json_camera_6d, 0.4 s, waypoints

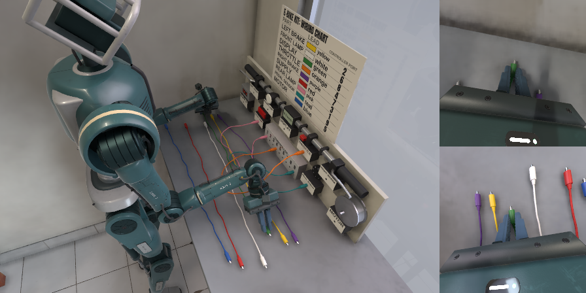R 158 273 980, 21 96 20, -92 27 -29, 11. L -83 -174 1439, -18 20 96, 95 -22 23, 11. Base. Camera 908, 0 -71 -70
{"right": {"position": [0.158, 0.273, 0.980], "rotation": [0.334, 0.122, -0.934, -0.918, 0.268, -0.293], "gripper": 0.011}, "left": {"position": [-0.083, -0.174, 1.439], "rotation": [-0.253, -0.956, 0.149, 0.950, -0.216, 0.227], "gripper": 0.011}, "base": [0.000, 0.000, 0.000]}

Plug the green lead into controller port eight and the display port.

{"right": {"position": [0.119, 0.234, 0.957], "rotation": [0.564, 0.025, -0.825, -0.737, 0.467, -0.489], "gripper": 0.000}, "left": {"position": [-0.105, -0.183, 1.386], "rotation": [0.014, -0.985, 0.170, 1.000, 0.014, 0.001], "gripper": 0.000}, "base": [0.000, 0.000, 0.000]}
